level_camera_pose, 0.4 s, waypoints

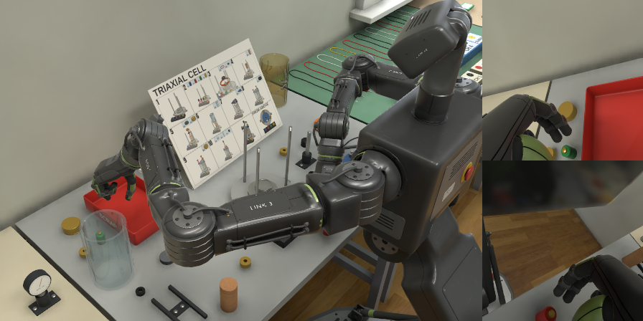R 228 904 937, 4 100 1, -21 2 -98, 33, tips 15 23 124, 24 71 125, 7 71 125, -10 40 66, -21 39 59. L -288 841 939, 1 100 0, 99 0 -17, 33, tips 15 -23 124, 24 -71 125, 6 -71 125, -10 -40 66, -21 -39 60. Base. Camera 965, 0 62 79, 100 -1 0
R557726484504600501479502402033t500500500i500500500m500500500r500500500l500500500 L428710485501600500599500483033t500500500i500500500m500500500r500500500l500500500 B500500500

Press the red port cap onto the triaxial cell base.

Rr500500499 L414725476500600500599500513033t500501500l500500499
